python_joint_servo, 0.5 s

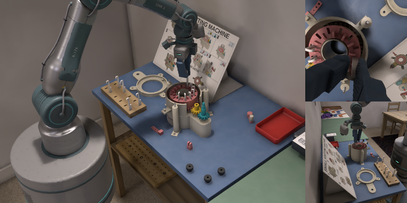R joints 7 24 104 1 52 53, 553 -62 194, 0 1 -100, 87 49 1, 11. Torso joints 145. Base. Camera -309 -1098 1160, 43 64 -63, 79 -61 -8
arm.servo_j([0.122, 0.426, 1.811, 0.009, 0.901, 0.929])
arm.gripper.move(0.011)
torso.move(0.145)
base.move(0.000, 0.000, 0.000)

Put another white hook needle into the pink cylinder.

arm.servo_j([0.122, 0.476, 1.843, 0.010, 0.819, 0.929])
arm.gripper.move(0.000)
